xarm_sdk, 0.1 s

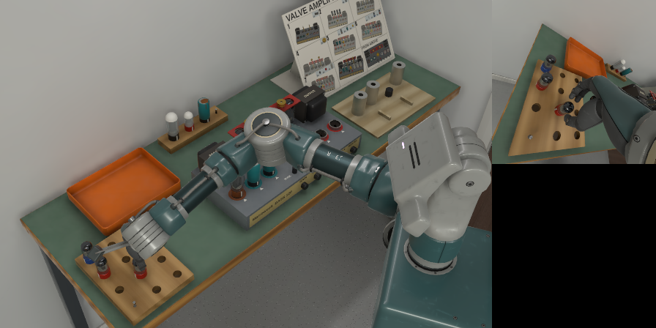R 641 -71 87, -1 -1 -100, 68 -74 0, 35, tips 15 22 124, 24 71 125, 6 72 125, -10 41 66, -22 39 59. Base. Camera 151 604 1175, 23 -67 -70, -95 -32 0
arm.set_servo_cartesian([641.5, -70.7, 87.4, 179.9, 0.7, 42.5])
arm.set_gripper_position(307)
arm.move_thumb(15.1, 21.6, 124.2)
arm.move_index(23.8, 70.8, 125.3)
arm.move_middle(5.9, 71.7, 124.9)
arm.move_ring(-9.6, 40.5, 66.0)
arm.move_little(-21.7, 39.2, 59.5)
base.move(0.0, 0.0, 0.0)

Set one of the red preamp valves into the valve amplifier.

arm.set_servo_cartesian([641.8, -70.7, 75.8, 180.1, 0.5, 42.5])
arm.set_gripper_position(244)
arm.move_thumb(15.1, 25.5, 124.2)
arm.move_index(23.8, 65.9, 125.3)
arm.move_middle(5.9, 67.8, 124.9)
arm.move_ring(-9.7, 40.6, 66.1)
arm.move_little(-21.5, 39.2, 59.5)
base.move(-0.1, 0.0, 0.0)
